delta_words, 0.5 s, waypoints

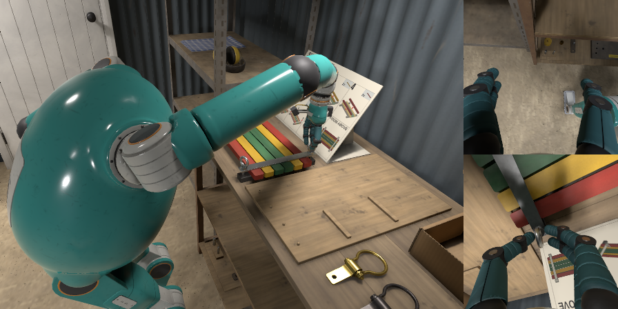R 281 541 895, 1 100 1, -5 -1 100, 17, tips 0 -18 144, 12 14 145, -12 19 145. L -278 858 1069, 47 86 19, 38 0 -92, 126, tips 0 75 145, 12 -74 147, -12 -74 147. Base. Camera 1441, 2 55 83, 100 -3 0

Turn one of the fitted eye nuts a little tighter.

R left 6 up 30 near 3 ccw 9 open 16t500492501i500511501m500505500 L right 0 B500500500
